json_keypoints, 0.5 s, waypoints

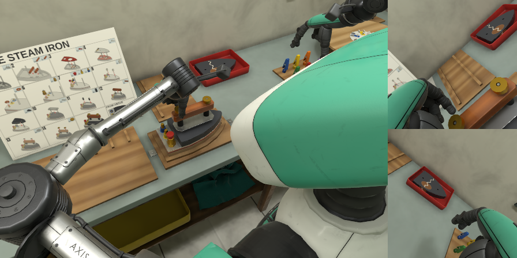R 381 -419 242, 1 -1 -100, 98 -20 1, 96, tips 15 -12 123, 24 106 124, 6 106 125, -10 40 66, -21 39 59. L 519 -50 150, 4 -2 -100, -94 34 -5, 19, tips 15 -23 124, 15 -71 125, 6 -43 74, -10 -40 65, -22 -39 59. Base. Camera 73 240 655, 53 -40 -75, -63 -78 -2
{"right": {"points": [380.0, -417.9, 362.3, 323.9, -406.8, 242.0, 437.4, -430.4, 242.7], "thumb": [14.8, -12.3, 122.6], "index": [23.8, 106.1, 124.1], "middle": [6.0, 106.4, 125.4], "ring": [-9.7, 39.9, 65.9], "little": [-21.1, 38.7, 59.4]}, "left": {"points": [513.6, -47.6, 269.4, 500.4, -43.8, 148.6, 536.8, -57.0, 150.4], "thumb": [15.1, -23.3, 124.5], "index": [15.1, -70.9, 125.2], "middle": [6.0, -43.2, 73.8], "ring": [-10.1, -40.4, 65.5], "little": [-21.7, -39.4, 59.2]}, "base": [0.0, 0.0, 0.000]}

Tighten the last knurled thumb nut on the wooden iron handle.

{"right": {"points": [380.1, -418.5, 362.1, 324.0, -407.3, 241.7, 437.6, -431.0, 242.4], "thumb": [15.4, -13.0, 122.8], "middle": [6.0, 106.6, 125.4], "ring": [-9.8, 39.9, 65.8], "little": [-20.9, 38.6, 59.3]}, "left": {"points": [513.6, -55.6, 269.8, 506.6, -63.1, 149.1, 527.4, -38.4, 150.7], "thumb": [15.1, -28.3, 124.5], "index": [15.1, -63.9, 125.2], "middle": [5.8, -43.7, 73.7], "ring": [-10.2, -40.4, 65.8], "little": [-21.1, -39.6, 58.3]}, "base": [0.0, 0.1, 0.000]}
